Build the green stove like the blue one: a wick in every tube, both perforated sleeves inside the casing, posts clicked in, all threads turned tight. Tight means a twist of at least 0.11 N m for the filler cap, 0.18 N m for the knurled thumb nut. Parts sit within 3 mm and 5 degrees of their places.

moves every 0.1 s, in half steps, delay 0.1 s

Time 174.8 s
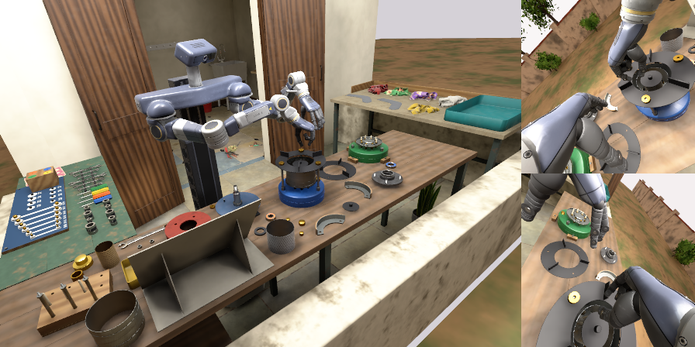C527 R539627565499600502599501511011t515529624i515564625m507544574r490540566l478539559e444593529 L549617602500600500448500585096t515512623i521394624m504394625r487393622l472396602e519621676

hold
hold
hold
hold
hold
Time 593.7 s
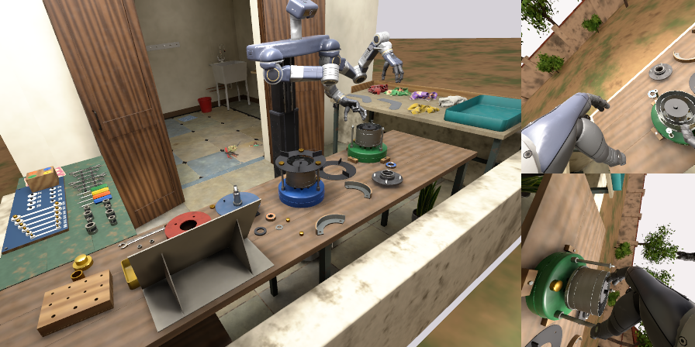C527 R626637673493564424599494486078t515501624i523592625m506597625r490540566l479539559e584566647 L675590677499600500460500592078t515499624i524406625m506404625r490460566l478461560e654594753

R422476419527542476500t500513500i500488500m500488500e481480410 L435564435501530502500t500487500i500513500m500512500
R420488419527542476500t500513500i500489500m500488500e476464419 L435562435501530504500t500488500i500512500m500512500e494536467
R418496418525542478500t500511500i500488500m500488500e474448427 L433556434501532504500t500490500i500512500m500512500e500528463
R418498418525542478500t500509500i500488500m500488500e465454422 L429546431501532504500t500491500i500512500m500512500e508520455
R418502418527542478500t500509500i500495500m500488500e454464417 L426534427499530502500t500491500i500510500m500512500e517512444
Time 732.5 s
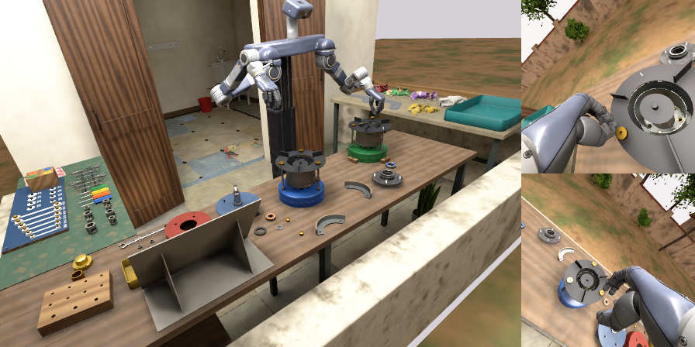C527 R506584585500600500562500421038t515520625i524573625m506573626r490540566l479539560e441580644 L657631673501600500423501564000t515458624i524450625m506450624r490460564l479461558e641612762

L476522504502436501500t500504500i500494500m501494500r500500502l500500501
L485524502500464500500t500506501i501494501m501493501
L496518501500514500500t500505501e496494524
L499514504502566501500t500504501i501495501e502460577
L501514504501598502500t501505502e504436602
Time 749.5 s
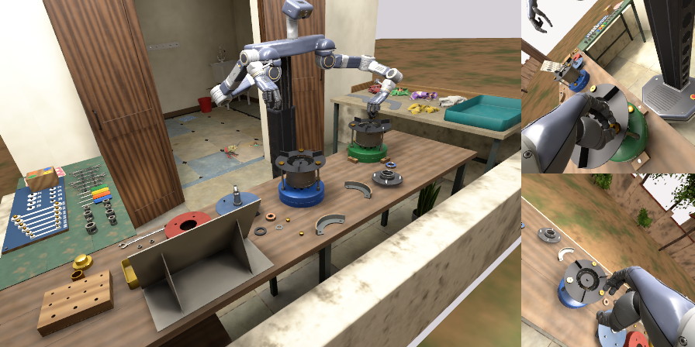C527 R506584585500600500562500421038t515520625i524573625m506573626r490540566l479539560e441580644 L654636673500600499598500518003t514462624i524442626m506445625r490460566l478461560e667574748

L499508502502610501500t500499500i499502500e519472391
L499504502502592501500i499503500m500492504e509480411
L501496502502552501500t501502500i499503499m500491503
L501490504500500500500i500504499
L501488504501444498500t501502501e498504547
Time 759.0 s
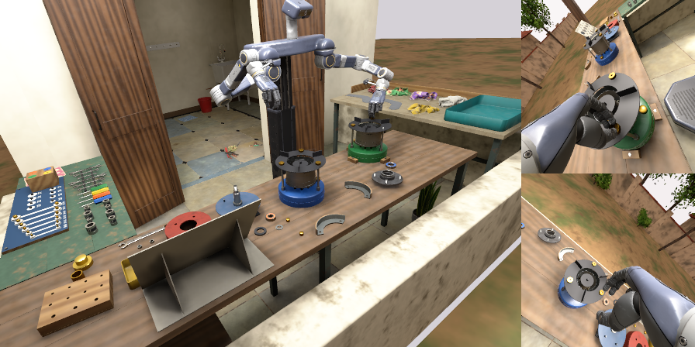C527 R505584585500600500562500421038t515520625i524573625m506573626r490540566l479539560e441580644 L654636673500600500576500565005t517463625i524443625m507443625r490460566l478461560e662575761

L502510501499610502500e536500396
L502510501500610500500e530488394
L502510501500610500500t496502500e524472393
L502508501500608500500m500498501e515474398
L502502501500576500500t496502501e506482431
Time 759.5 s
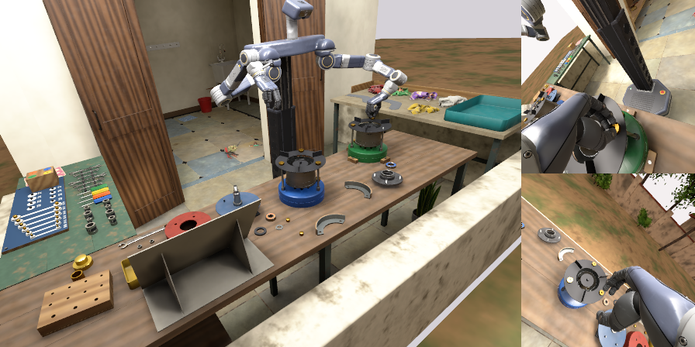C527 R506584585500600500562500421038t515520625i524573625m506573626r490540566l479539560e441580643 L654636673500600500596500471005t514463624i524442626m507444625r490460566l478461560e670571734

L501492502500532500500t499501501
L501486504500476500500t502499501m499497502
L501488504500428500500t502499500m500499500e496506563
L500494506500400500500m500501499e487524588
L498496506500394500500
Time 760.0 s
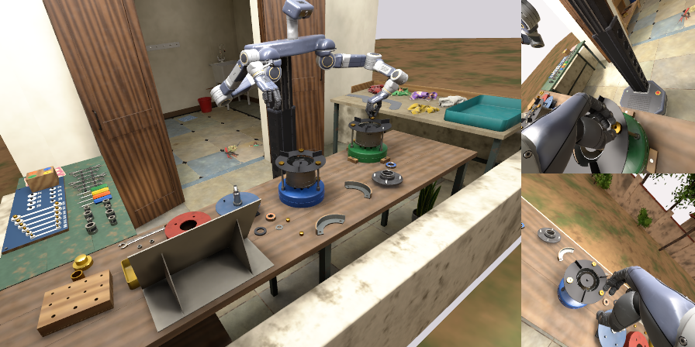C527 R506584585500600500562500421038t515520625i524573625m506573626r490540566l479539560e441580644 L654634673500600500600500502006t514464624i524443625m506442626r490460566l478461560e668572743

L499500504500392500500e471518602
L499500502500392500500
L499500502500392500500e461496593
L498500501500392500500
L499500502500404500500
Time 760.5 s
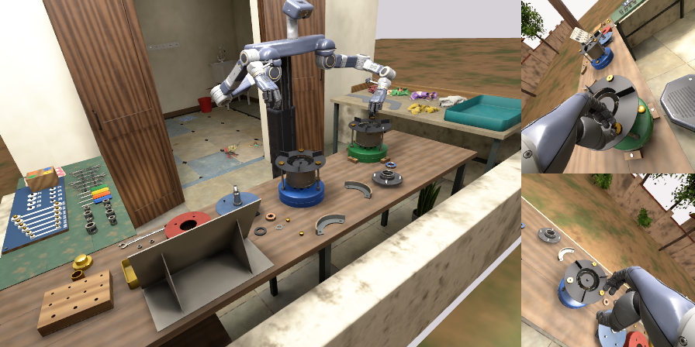C527 R506584585500600500562500421038t515520625i524573625m506573626r490540566l479539560e441580644 L654634673500600501551499586006t514464624i524443625m506443625r490460566l478461560e659573769

L499500502500420500500e482460537
L499500502501428498500e490460520
L499500502501430498500e492482514
L498500501500432500500
L498500501498434499500
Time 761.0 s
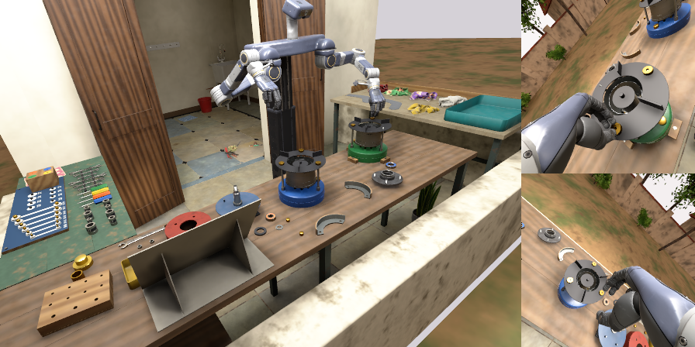C527 R506584585500600500562500421038t515520625i524573625m506573626r490540566l479539560e441580643 L654634673500600501485499599006t514464624i524443625m506443625r490460566l478461560e656567775

L499500502498430499500
L501500502500416500500
L502500501501404498500
L502502499501396498500
L500502500501402498500
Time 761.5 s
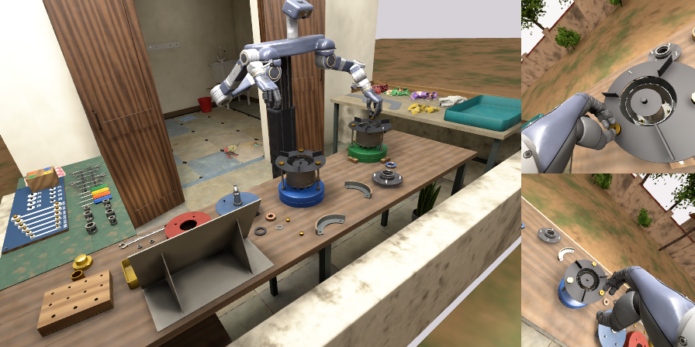C527 R506584585500600500562500421038t515520625i524573625m506573626r490540566l479539560e441580643 L654634673499600499419500558006t514464624i524443625m506443625r490460566l478461560e656589764

L498502501502440499500
L499502504
hold
hold
L499500504500500500500
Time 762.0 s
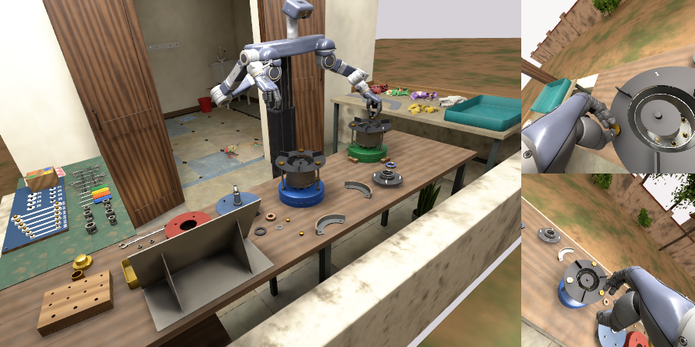C527 R506584585500600500562500421038t515520625i524573625m506573626r490540566l479539560e441580644 L654634673500600500406500535006t514464624i524443625m506443625r490460566l478461560e657595755

hold
L500508500
L500516500
L499514502500528500500e498476532
L501514502502572501500t501500500e493438579
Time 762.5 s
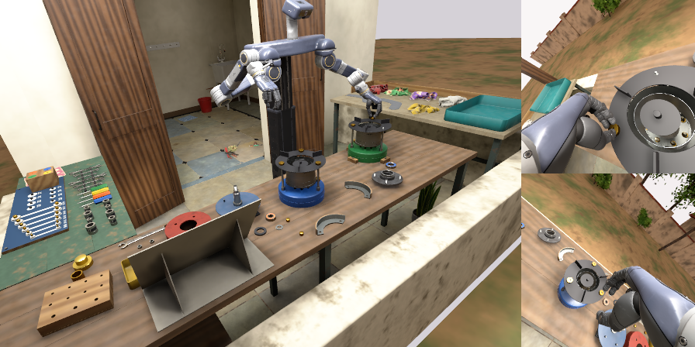C527 R505584585500600500562500421038t515520625i524573625m506573626r490540566l479539560e441580644 L654635673500600500409500542005t514463624i524443625m506443625r490460566l478461560e657594758

L505514505502598501500t502501500e488410598
L504514507499604502500t501501501e490390584
L505514505499594502500t500502501m500499501e500388548
L507512504498574499500e506402518
L508512502498558499500m500498501
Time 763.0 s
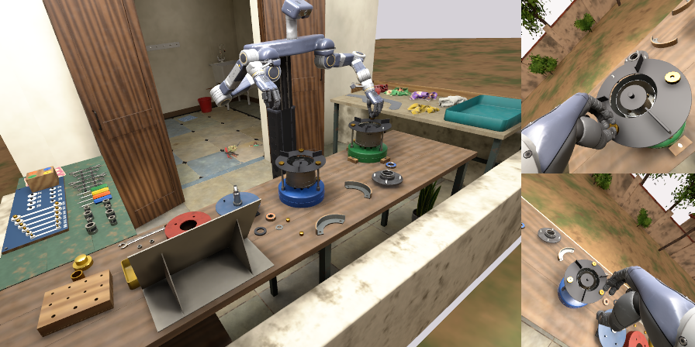C527 R505584585500600500562500421038t515520625i524573625m506573626r490540566l479539560e441580644 L653636673500600500472500596002t517461624i524443625m506444625r490460566l478461560e657566773

L505512503500554500500t497504501
L507512504500554500500t497504501m500497501
L508512502500554500500t496505502e502528501
L508512502498554499500m500497502e493584511
L505512503498556501500t495504501e493594504
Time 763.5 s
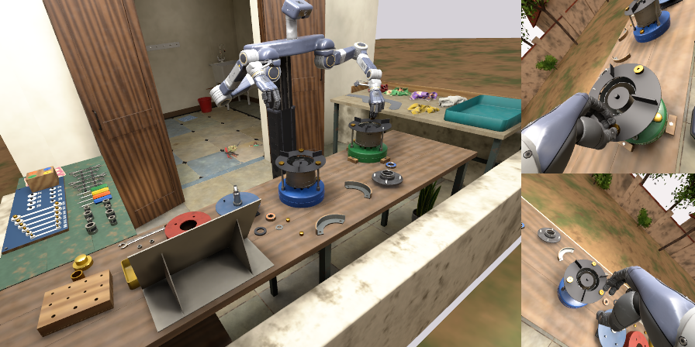C527 R505584585500600500562500421038t515520625i524573625m506573626r490540566l479539560e441580643 L654636673500600501520499598005t518463625i524443625m506442625r490460566l478461560e658563772

L505512503499568502500t494504501e503580482
L505512503500588500500m501499501e519556451
L506512502498604499500t493505501e532534426
L506512502498610501500e537518406
L504512499499610502500t493505500e536504396
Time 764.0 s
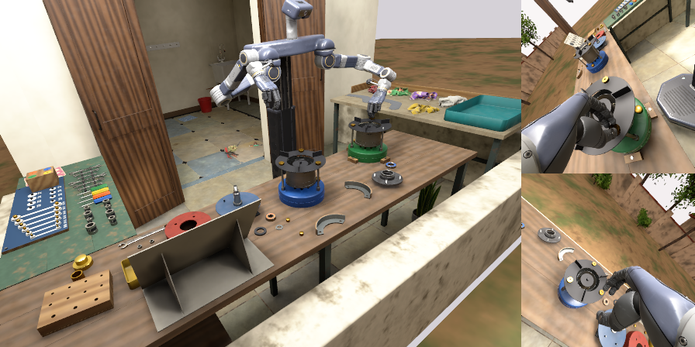C527 R505584585500600500562500421038t515520625i524573625m506573626r490540566l479539560e441580643 L654636673500600500585500552005t517463625i524443625m507442626r490460566l478461560e664575757

L504512499500610500500e532494388
L505512497498610499500t493505500m499500500e524486395
L505510497498608499500t495503500m499501500e515486396
L504502501500584500500t502498500e507486425
L503492503500542500500t505497500m500498502
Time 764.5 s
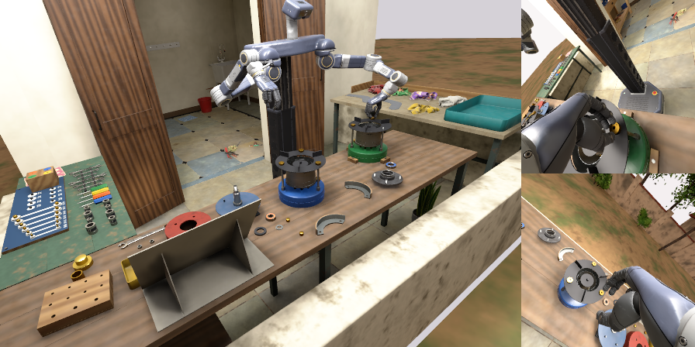C527 R506584585500600500562500421038t515520625i524573625m506573626r490540566l479539560e441580643 L654636673500600500592500462009t510467625i524442626m506444625r490460566l478461560e670571732

L503488505501488498500t504497500
L501486504501436498500t502498500e496502553
L498492506500404500500m500500499e488520584
L498496506500394500500e480526600
L499500502500392500500
